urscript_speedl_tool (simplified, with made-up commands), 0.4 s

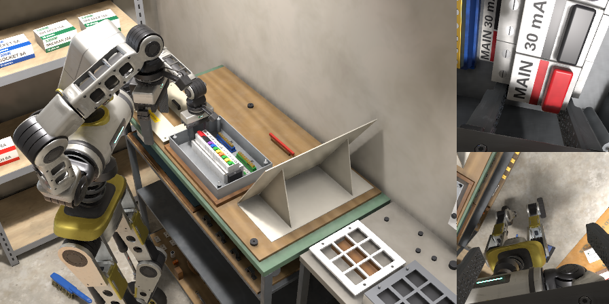R -185 748 969, 0 100 0, -19 0 -98, 110. L -139 1226 1502, 0 100 0, -84 0 -54, 51. Base. Camera 1281, -2 66 76, 100 3 0

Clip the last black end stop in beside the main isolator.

right: speedl(in_tool([0.000, 0.000, 0.000, 0.00, 0.00, 0.00]), a=5)
right: rq_move(0)
left: speedl(in_tool([0.001, -0.001, 0.048, 0.00, 0.00, 0.00]), a=5)
left: rq_move(161)
set_base([0.000, 0.000, 0.000])
